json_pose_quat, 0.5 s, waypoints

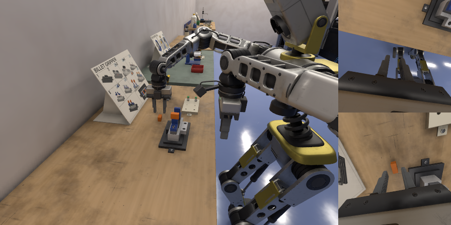R 526 -153 55, -1 0 -100, -99 13 1, 35. L 311 201 173, 0 0 -100, -16 -99 0, 26. Base. Camera 466 697 507, 1 -88 -48, -100 -2 0
{"right": {"position": [0.526, -0.153, 0.055], "rotation": [0.004, 0.661, -0.750, -0.003], "gripper": 0.035}, "left": {"position": [0.311, 0.201, 0.173], "rotation": [0.002, 0.997, -0.082, 0.002], "gripper": 0.026}, "base": [0.000, 0.000, 0.000]}

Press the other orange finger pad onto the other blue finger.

{"right": {"position": [0.526, -0.154, 0.055], "rotation": [0.000, 0.662, -0.750, 0.001]}, "left": {"position": [0.290, 0.229, 0.152], "rotation": [0.000, 0.997, -0.083, -0.001]}}
